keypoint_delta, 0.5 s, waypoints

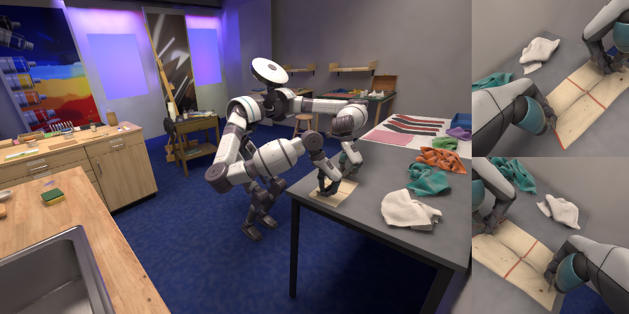R 355 572 836, -15 97 19, 73 24 -64, 0, tips 18 57 150, 30 63 154, 4 65 155. L 505 572 972, -17 96 20, -51 -26 82, 0, tips 20 -50 154, 30 -61 154, 6 -60 154. Base. Camera 1407, -3 41 91, 100 8 0

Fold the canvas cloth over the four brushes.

R498503501505503493505501493t508527487i499479490m503488494 L499503503506503493506502493t503480493i499512495m500505498
